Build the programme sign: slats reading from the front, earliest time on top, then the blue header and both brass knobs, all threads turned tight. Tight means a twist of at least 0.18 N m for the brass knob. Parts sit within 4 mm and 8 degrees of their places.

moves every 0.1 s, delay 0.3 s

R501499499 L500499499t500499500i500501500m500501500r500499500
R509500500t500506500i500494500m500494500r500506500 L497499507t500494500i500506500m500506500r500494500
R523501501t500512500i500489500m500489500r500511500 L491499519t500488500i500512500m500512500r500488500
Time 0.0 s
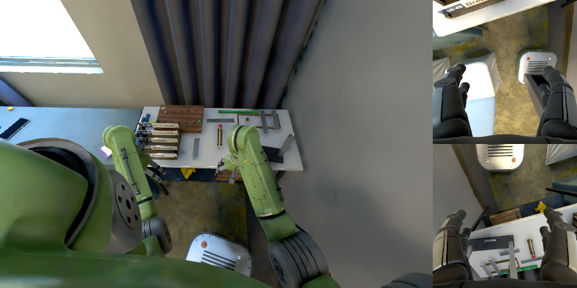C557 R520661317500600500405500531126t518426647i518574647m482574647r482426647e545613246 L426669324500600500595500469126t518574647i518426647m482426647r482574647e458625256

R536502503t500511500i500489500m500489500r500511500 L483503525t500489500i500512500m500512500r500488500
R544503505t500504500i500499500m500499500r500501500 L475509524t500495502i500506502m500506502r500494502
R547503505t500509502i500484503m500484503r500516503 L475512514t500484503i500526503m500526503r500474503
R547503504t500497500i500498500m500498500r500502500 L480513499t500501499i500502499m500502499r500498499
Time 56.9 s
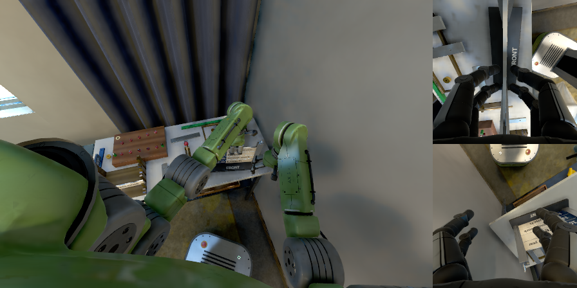C557 R555662321500600500405500531104t518440647i518560646m482560646r482440646e552612244 L523678359501600500505500400016t519516646i518484647m482484647r482516646e482608294

L480458496499499501500
L465478492499498501500e484497490
L452496490
L446505489499498500500
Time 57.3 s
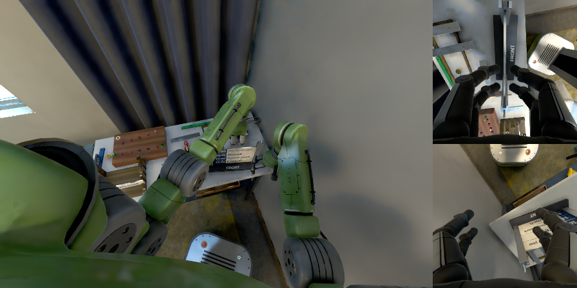C557 R555662321500600500405500531104t518440647i518560646m482560646r482440646e552612245 L522657359501600501505501400016t519516646i518484647m482484647r482516646e480600293

L446506489500497500500
L446508488
L447508489499498501500
L447508490499498501500
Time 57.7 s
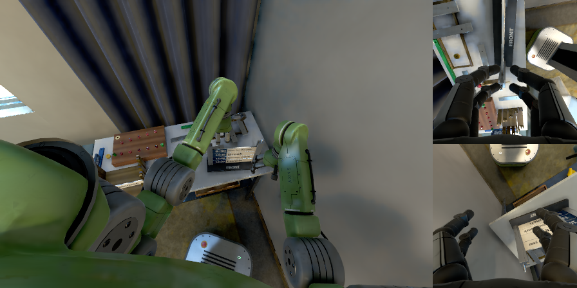C557 R555661321500600500405500531104t518440647i518560646m482560646r482440646e552612244 L504651355501600500508500400016t519516646i518484647m482484647r482516646e471600285

L447508492500498501500
L446508495500498501500
L446507496500498501500
L446507496500498501500
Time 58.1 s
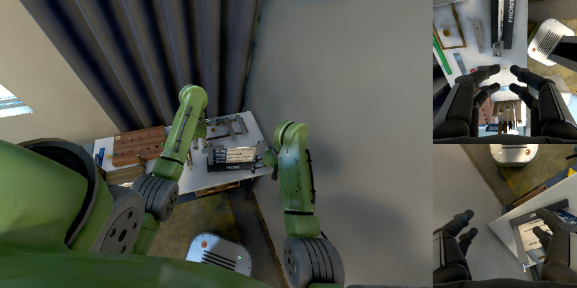C557 R555661321500600500405500531104t518440647i518560646m482560646r482440646e553612245 L481655351501600500511500401016t519516646i518484647m482484647r482516646e463604277

L447506495500498502500
L447506492500498502500
L448506490500498501500
L449506486500498501500
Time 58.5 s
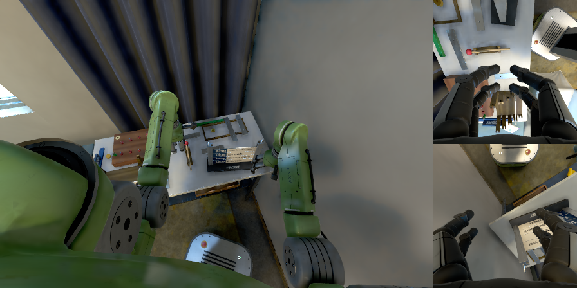C557 R555661321500600500405500531104t518440647i518560646m482560646r482440646e553612245 L458658350501600500514500401016t519516646i518484647m482484647r482516646e458606273

L449506483500498501500
L450506480500498501500
L452506477500498501500
L453506474500498501500
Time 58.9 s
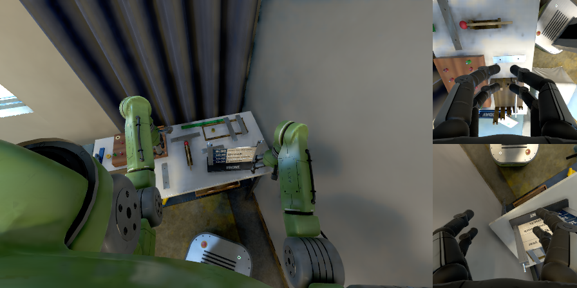C557 R555661321500600500405500531104t518440647i518560646m482560646r482440646e553612245 L435661346501600500517500401016t519516646i518484647m482484647r482516646e454608271

L454507472500498501500
L455507472500498501500
L456509474499498501500
L463521478499498501500
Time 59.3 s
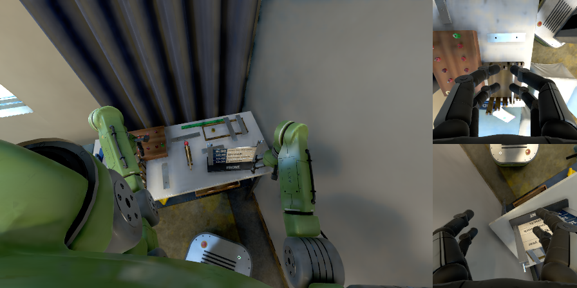C557 R555661321500600500405500531104t518440647i518560646m482560646r482440646e553612245 L414664336501600501520500402016t519516646i518484647m482484647r482516646e451610269

L472535484
L484546491
L494550496
L500545499
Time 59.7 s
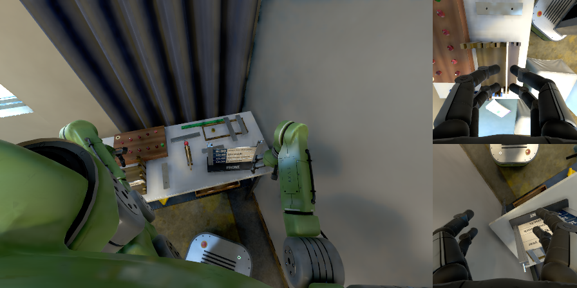C557 R555661321500600500405500531104t518440647i518560646m482560646r482440646e553612245 L395670326501600500523500403016t519516646i518484647m482484647r482516646e447613269

L502536500
L502520500
L502506499501500501500
hold
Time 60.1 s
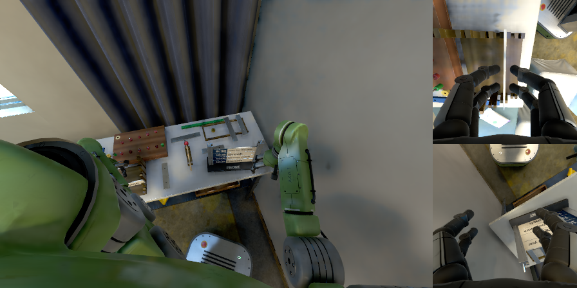C557 R555661321500600500405500531104t518440647i518560646m482560646r482440646e553612245 L391690323501600499523499403016t519516646i518484647m482484647r482516646e445621269

L501499499
L499500499e499494501
L491502497e494495503
L482505495
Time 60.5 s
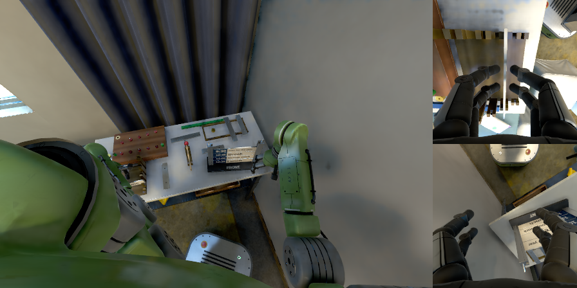C557 R555661321500600500405500531104t518440647i518560646m482560646r482440646e553612245 L391695323500600500523500403016t519516646i518484647m482484647r482516646e445622269

L481509494
L486511495
L491513496
L496513498
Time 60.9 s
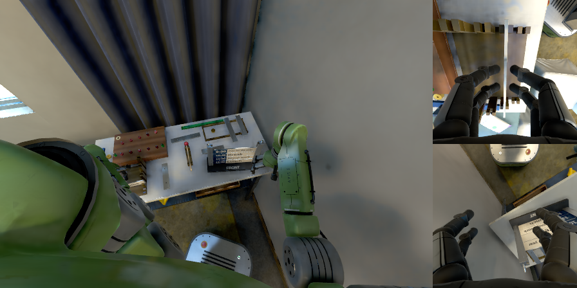C557 R555662321500600500405500531104t518440647i518560646m482560646r482440646e553612245 L387698322500600500523500403016t519516646i518484647m482484647r482516646e443622271

L499507499
hold
hold
Lt500498500i500503500m500503500r500498500
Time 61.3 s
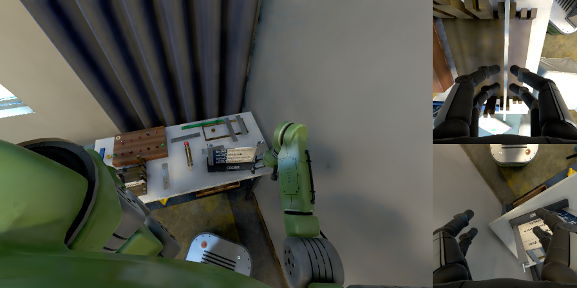C557 R555662321500600500405500531104t518440647i518560646m482560646r482440646e553612245 L383703321500600500523500403016t519516646i518484647m482484647r482516646e440624272

Lt500495500i500505500m500505500r500496500
Lm500505500
Lt500495500i500505500m500505500r500496500
Lt500495500i500505500m500505500r500496500
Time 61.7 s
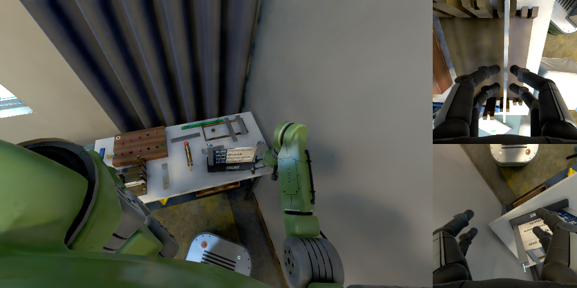C557 R555662321500600500405500531104t518440647i518560646m482560646r482440646e553612245 L382704321500600500523500403015t519515646i518485647m482485647r482516646e440624272

Lt500495500i500505500m500505500r500496500
Lt500501500i500501500m500501500r500496501
Lt500498499i500502499m500502499r500500501
Lt500492496i500511495m500511495r500492496
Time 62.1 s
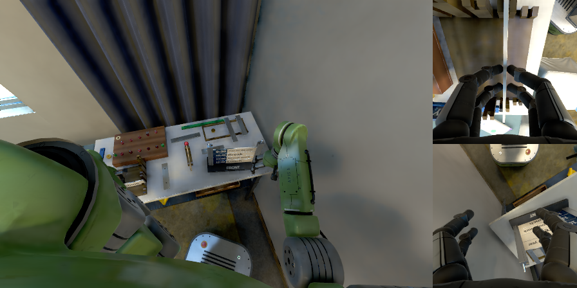C557 R555662321500600500405500531104t518440647i518560646m482560646r482440646e553612245 L382704321500600500523500403004t519510647i518490647m482490647r482511646e440624272

Lt500486494i500519491m500519491r500484491
Lt500483491i500524487m500524487r500478487
hold
Lt500484492r500479489
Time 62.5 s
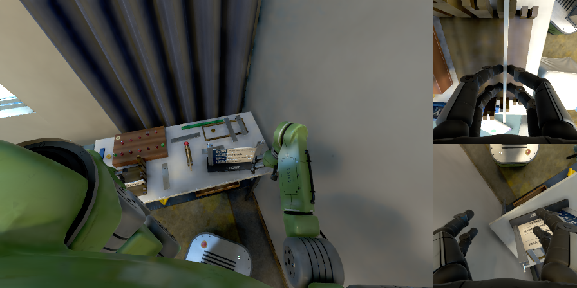C557 R555662321500600500405500531104t518440647i518560646m482560646r482440646e553612245 L382704321500600500523500403002t519509647i518491647m482491647r482510647e440624272

hold
hold
hold
L503483499
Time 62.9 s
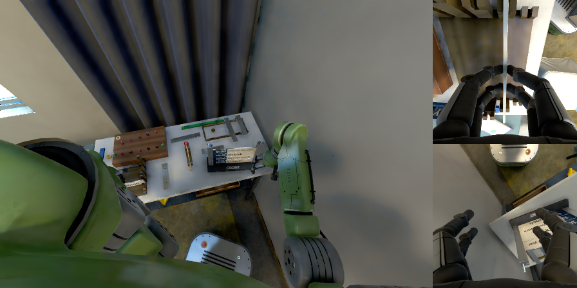C557 R555662321500600500405500531104t518440647i518560646m482560646r482440646e553612245 L382704321500600500523500403000t519508646i518492646m482493646r482508646e440624272

L508468501
L522466504
L539472507500501500500
L548478510500502500500
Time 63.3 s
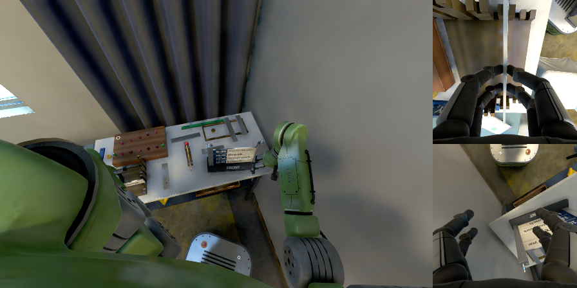C557 R555662321500600500405500531104t518440647i518560646m482560646r482440646e553612245 L383699321500600500523500403000t519508646i518492646m482493646r482509646e441623272

L551482513
L551485516500502499500
L550486519
L548486522500502499500
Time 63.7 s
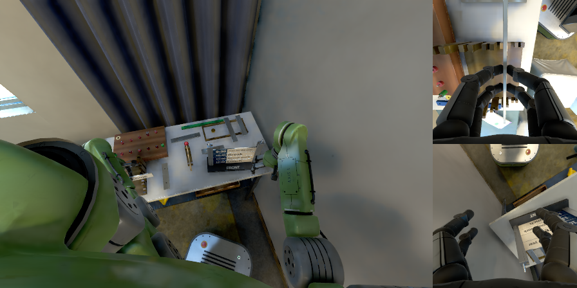C557 R555662321500600500405500531104t518440647i518560646m482560646r482440646e553612245 L399688325499600500522501402000t519508646i518492646m482493646r482509646e449620267

L547487523500502499500
L548488522
L550488520500502499500
Re500499500 L552487517e505497505
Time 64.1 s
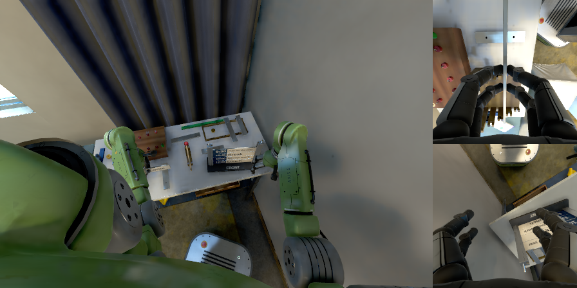C557 R555662321500600500405500531104t518440647i518560646m482560646r482440646e553612245 L420682334499600500519500402000t519508646i518492646m482493646r482509646e454617264

L552488513500502499500
L553489509
L554488506500502499500
L554488503
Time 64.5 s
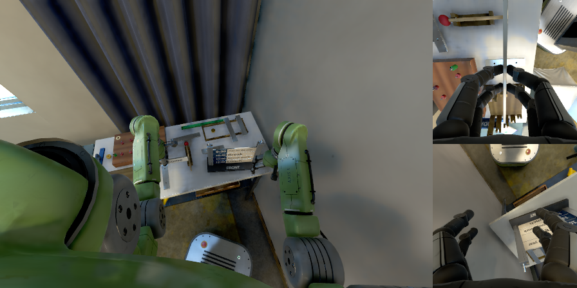C557 R555662321500600500405500531104t518440647i518560646m482560646r482440646e553612245 L442677343499600500517500401000t519508646i518492646m482493646r482509646e456614266

L554488500501502499500
L554487497
L553485495500501499500
L551481496500502499500
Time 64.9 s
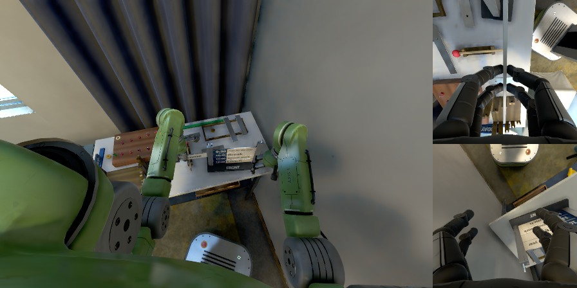C557 R555662321500600500405500531104t518440647i518560646m482560646r482440646e553612245 L464673345499600500514500401000t519508646i518492646m482493646r482509646e459612268

L550478499500502499500
L549476505
L548475511500502499500
L547476514
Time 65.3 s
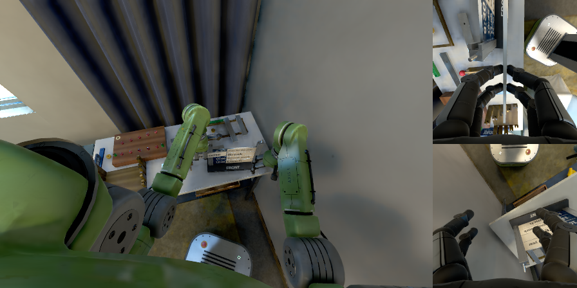C557 R555662321500600500405500531104t518440647i518560646m482560646r482440646e553612245 L487666344499600501511501401000t519508646i518492646m482493646r482509646e462608270

L546477515500502499500
L547481516500502499500
L544488515500502499500
L531504510
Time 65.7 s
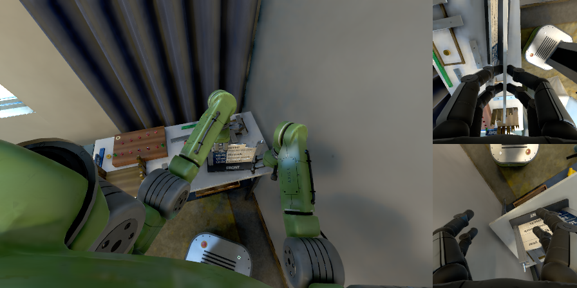C557 R555662321500600500405500531104t518440647i518560646m482560646r482440646e553612245 L507656349499600500509501400000t519508646i518492646m482493646r482509646e470602280

L515518505
L504516501
hold
hold
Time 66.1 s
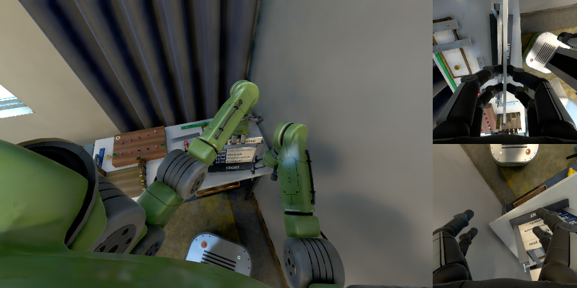C557 R555662321500600500405500531104t518440647i518560646m482560646r482440646e552612244 L523654355499600500507500400000t519508646i518492646m482493646r482509646e480597290

hold
hold
hold
L500499504501501498500
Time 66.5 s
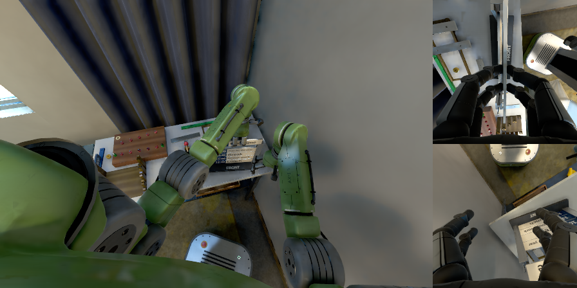C557 R555662321500600500405500531104t518440647i518560646m482560646r482440646e552612244 L524657355500600500507500400000t519508646i518492646m482493646r482509646e481599291

L500498508502501496500
L499498508502501496500
L499500506
L499503503500500499500
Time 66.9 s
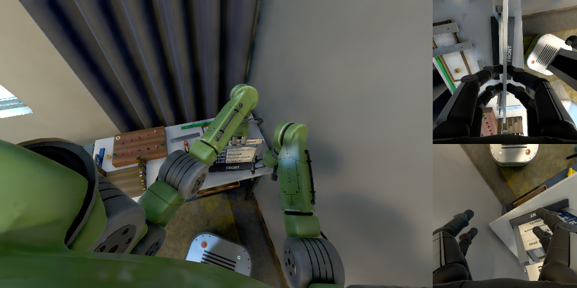C557 R555662321500600500405500531104t518440647i518560646m482560646r482440646e552612244 L524657357502600501506501400000t519508646i518492646m482493646r482509646e481599291

L500505500
L500506499
L499506498
L497505498
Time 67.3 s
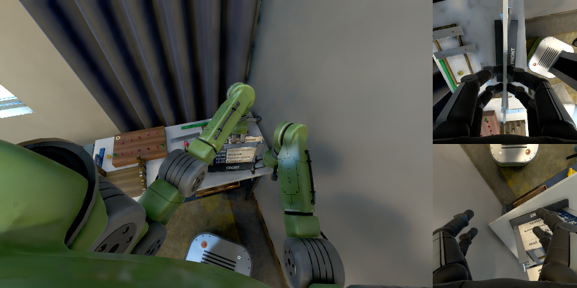C557 R555662321500600500405500531104t518440647i518560646m482560646r482440646e552612244 L524658359505600502506501400000t519508646i518492646m482493646r482509646e480600292

L495504499
L496505499500500501500
L499506499500500502500
L502507499500500503500
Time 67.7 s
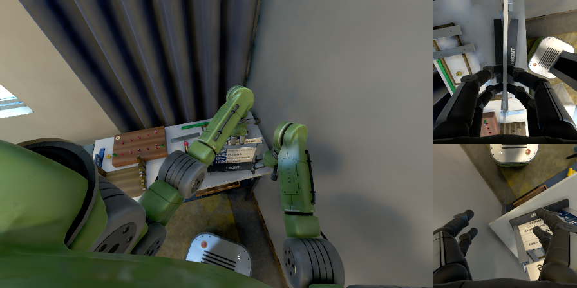C557 R555662321500600500405500531104t518440647i518560646m482560646r482440646e552612244 L524661359505600502506502400000t519508646i518492646m482493646r482509646e480601292

L502508499500500503500
L501505499500500502500m500522489r500479489
hold
hold
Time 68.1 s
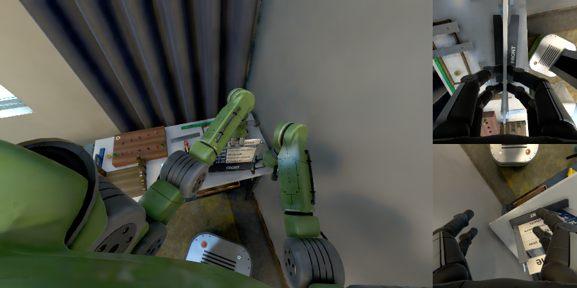C557 R555662321500600500405500531104t518440647i518560646m482560646r482440646e552612244 L523664359502600502505501400000t519508646i518492646m482493646r482509646e481602293

hold
hold
L500506499
L500513499
L500513499
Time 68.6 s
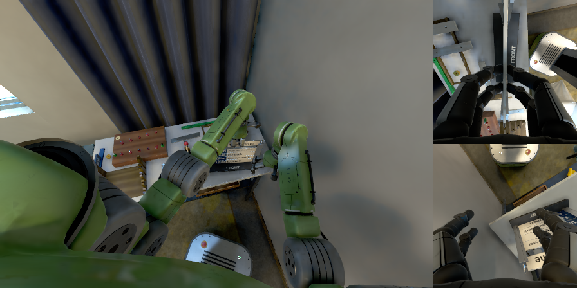C557 R555662321500600500405500531104t518440647i518560646m482560646r482440646e552612244 L524665359500600501505501400000t519508646i518492646m482493646r482509646e481602293

L500509499t500488495i500518491m500517492r500484492
L500504499t500496499i500506498m500506498r500494498
L500501499t500501500i500499500m500499500r500501500
Lm500499500r500501500
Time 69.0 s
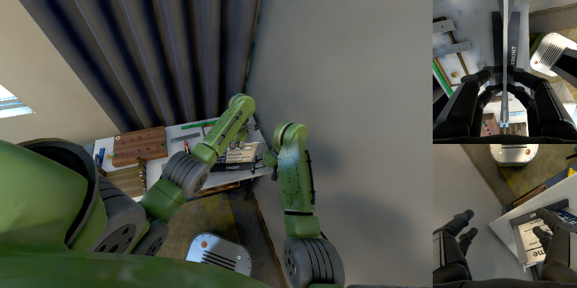C557 R555662321500600500405500531104t518440647i518560646m482560646r482440646e552612244 L524670359500600501505501400000t519508646i518492646m482493646r482509646e482604293

Lt500502499i500498499m500498499r500501499
Li500498500m500498500r500502500
Lt500506500i500494500m500493500r500506500
Lr500506500
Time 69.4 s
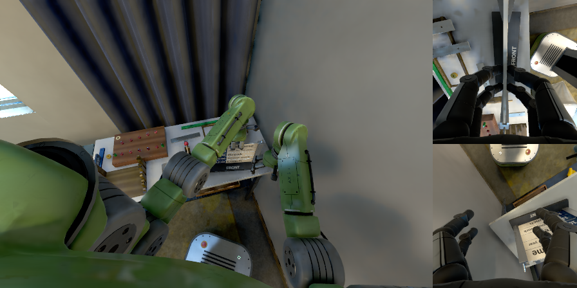C557 R555662321500600500405500531104t518440647i518560646m482560646r482440646e552612245 L524670359500600502505501400004t519510647i518490647m482491647r482511646e482604293

Lr500504500
Lm500498500
Lr500500501
hold
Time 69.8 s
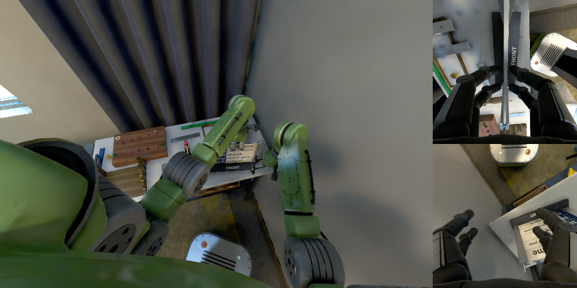C557 R555662321500600500405500531104t518440647i518560646m482560646r482440646e552612244 L524671359500600501505501400014t519515646i518485647m482485647r482516646e482604293

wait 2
R504492503t500507500i500494500m500494500r500506500 L500487499
R509483507i500489500m500489500r500511500 L501473500
R513476511t500505500i500495500m500495500e504493516 L505462501
R514474512i500495500m500495500r500505500 L508459502499500501500
R512477511i500497500m500497500r500503500 L508464502
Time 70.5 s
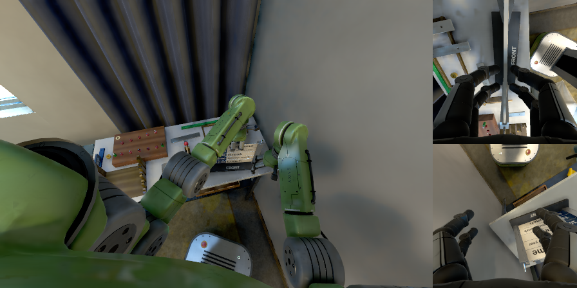C557 R555661321500600500405500531102t518441647i518559646m482559646r482441646e552611245 L524669359500600501506501400016t519516647i518484647m482484647r482516647e482603293

R509483507t500501500e503494510 L507473501499500500500
R505490503501500500500t500503500r500501500e502499506 L503485500
Rt500501500i500498500m500498500r500502500e501500502 L500494499
Rt500508500i500488500m500488500r500511500
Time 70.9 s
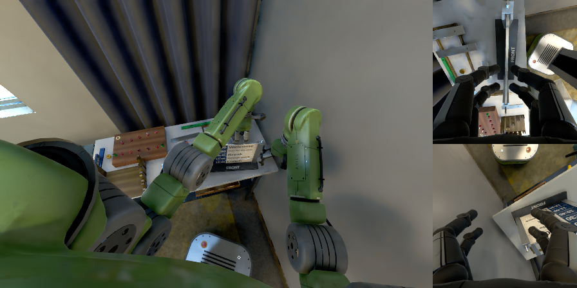C557 R561651326500600500405500531089t518446647i518551646m482551646r482450646e554607252 L527653360500600501505501400016t519516647i518484647m482484647r482516647e484595295

Rt500502500i500499500m500499500r500500501
Rt500502500r500498500
hold
R500500500i500503500m500503500
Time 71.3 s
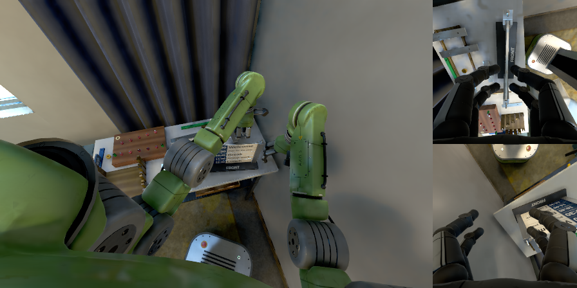C557 R562648327500600501405499530082t518449647i518547646m482547646r482453646e554606253 L527649360500600500505500400016t519516647i518484647m482484647r482516647e484593296

R499500500
R499500500 L499500499
hold
hold
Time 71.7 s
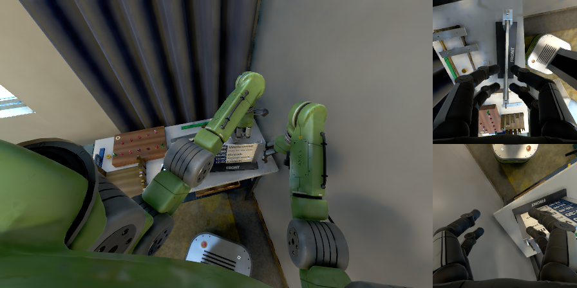C557 R562649327500600501405500531081t518451647i518548647m482548647r482452647e555606253 L527649360500600500505500400016t519516647i518484647m482484647r482516647e484593296

hold
B502502503
B508509512
B517519525
B525529538
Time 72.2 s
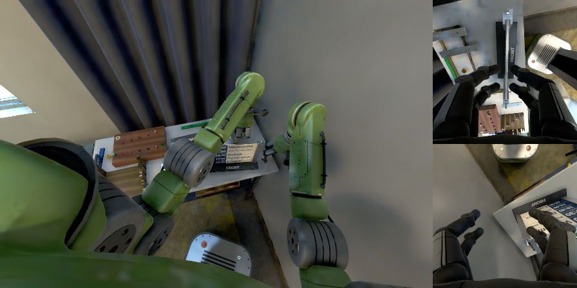C557 R562649328500600501405500531081t518451647i518548647m482548647r482452647e555607253 L527649360500600500505500400016t519516647i518484647m482484647r482516647e484593296

B532538549
B536544557
B539548561
B539549562
